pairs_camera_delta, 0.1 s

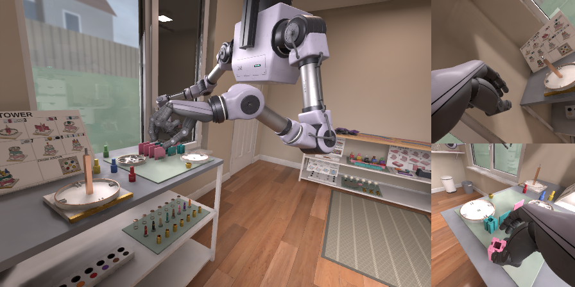R -271 -63 1329, 43 89 17, -9 23 -97, 51, tips 15 14 124, 24 80 125, 5 80 125, -11 40 66, -27 38 59. L -130 -9 481, -61 79 2, 79 60 11, 16, tips 15 -31 125, 22 -62 125, 5 -62 125, -11 -40 66, -27 -38 60. Base. Camera 390, 8 -97 -24

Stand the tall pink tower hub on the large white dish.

R: position x=+4 y=+12 z=+2 rotation rx=+0.0 ry=+0.5 rz=+0.1 grip=+1 thumb thumb_x=+0 thumb_y=+0 thumb_z=+0 index index_x=+0 index_y=+0 index_z=+0 ring ring_x=+0 ring_y=+0 ring_z=+0 little little_x=+0 little_y=+0 little_z=+0 | L: position x=+0 y=+0 z=+0 grip=-1 thumb thumb_x=+0 thumb_y=+0 thumb_z=+0 index index_x=+0 index_y=-1 index_z=+0 middle middle_x=+0 middle_y=+0 middle_z=+0 ring ring_x=+0 ring_y=+0 ring_z=+0 little little_x=+0 little_y=+0 little_z=+0 | base forward=+0 left=+0 turn_left=+0.0
